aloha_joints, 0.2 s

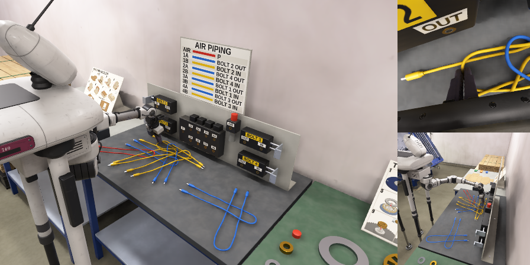R joints -63 86 92 71 -86 -69 -4, 860 281 864, 30 -2 -95, -8 -100 0, 5. Torso joints 646. Base. Camera -150 -853 1705, 69 57 -46, 65 -76 4
[-1.101, 1.504, 1.612, 1.243, -1.502, -1.209, -0.065, 0.04, 0.646, 0.000, 0.000, 0.000]

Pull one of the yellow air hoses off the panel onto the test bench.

[-1.099, 1.501, 1.615, 1.237, -1.498, -1.205, -0.064, 0.00, 0.646, 0.000, 0.000, 0.000]
